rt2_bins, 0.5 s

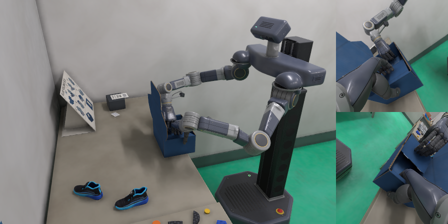R 558 -113 2, 6 -11 -99, -2 99 -11, 3, tips 16 38 124, 21 56 125, 4 56 124, -12 55 121, -27 54 109. L 560 100 72, 0 -22 -98, 1 98 -22, 54, tips 15 -12 124, 21 -81 125, 4 -81 125, -12 -82 122, -28 -84 110. Base. Camera 943 1203 816, -24 -86 -46, -96 28 -2

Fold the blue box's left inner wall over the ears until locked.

0 128 128 128 128 128 128 255 128 128 128 128 132 131 128 128 128 128 128 128 129 127 128 128 128 117 151 128 128 113 128 128 128 128 128 128 127 128 128 128 128 128 128 128 128 128 128 128
